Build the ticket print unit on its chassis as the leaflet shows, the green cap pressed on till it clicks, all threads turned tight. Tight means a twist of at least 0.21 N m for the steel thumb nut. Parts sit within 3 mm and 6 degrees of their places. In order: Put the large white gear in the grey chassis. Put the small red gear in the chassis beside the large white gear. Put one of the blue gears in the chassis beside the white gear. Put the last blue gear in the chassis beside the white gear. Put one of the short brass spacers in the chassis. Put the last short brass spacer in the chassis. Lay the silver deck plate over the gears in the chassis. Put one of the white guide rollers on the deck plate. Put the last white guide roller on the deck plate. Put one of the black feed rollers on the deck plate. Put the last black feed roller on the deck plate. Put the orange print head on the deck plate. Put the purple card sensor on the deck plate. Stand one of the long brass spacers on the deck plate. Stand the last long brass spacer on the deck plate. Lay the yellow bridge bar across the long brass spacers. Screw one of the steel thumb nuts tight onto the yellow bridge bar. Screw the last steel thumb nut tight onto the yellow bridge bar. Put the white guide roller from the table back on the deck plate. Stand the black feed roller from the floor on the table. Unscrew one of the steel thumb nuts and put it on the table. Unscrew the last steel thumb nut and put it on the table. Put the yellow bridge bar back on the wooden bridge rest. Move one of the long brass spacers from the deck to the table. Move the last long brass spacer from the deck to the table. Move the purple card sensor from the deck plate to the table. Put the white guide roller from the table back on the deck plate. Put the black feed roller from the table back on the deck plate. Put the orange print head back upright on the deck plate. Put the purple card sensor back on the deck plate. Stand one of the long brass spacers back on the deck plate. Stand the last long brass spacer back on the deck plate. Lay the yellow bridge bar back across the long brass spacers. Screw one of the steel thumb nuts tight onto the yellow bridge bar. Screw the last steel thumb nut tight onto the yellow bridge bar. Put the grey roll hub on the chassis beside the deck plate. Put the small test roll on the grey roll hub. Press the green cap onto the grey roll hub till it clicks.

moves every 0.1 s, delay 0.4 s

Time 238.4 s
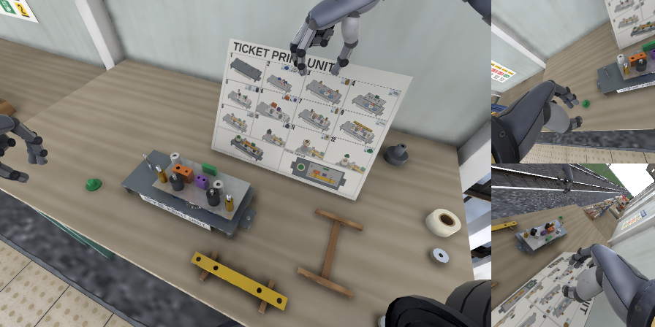C550 R535558359500600500401500510045t515517624i523576625m507576625r490541566l479539560e612540307 L405581316500600500493500400023t515472624i524435625m506434625r490460566l479461559e365569230 E486550

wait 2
B500500494
B500500481
B500500466
L502500499 B500500454
R503501498 L502500500 B500500444
B500500435
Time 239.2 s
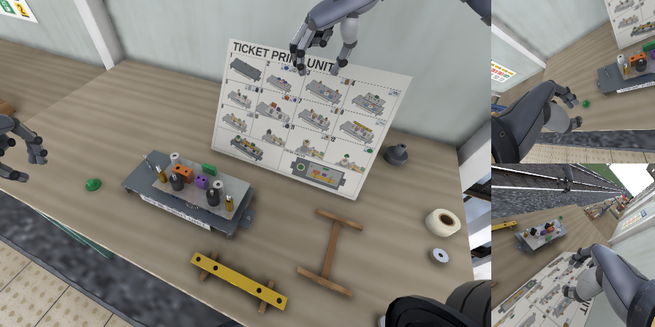C550 R535558359500600500401500510045t515517624i523576625m507576625r490541566l479539560e611540307 L405581316500600500493500400023t515472624i524435625m506434625r490460566l479461559e365569230 E486550

R501500498 L501500499 B500500428
B500500424
B500500423
B500500425
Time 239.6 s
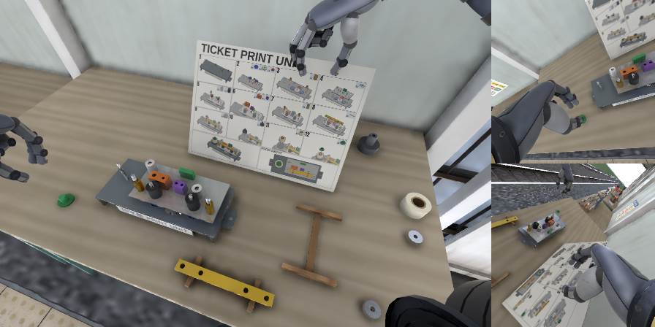C550 R535558359500600500401500510045t515517624i523576625m507576625r490541566l479539560e614540304 L405581316500600500493500400023t515472624i524435625m506434625r490460566l478461559e366569233 E486550

R501501498 B500500429
B500500435
R499500498 B500500444
L499501498 B500500455
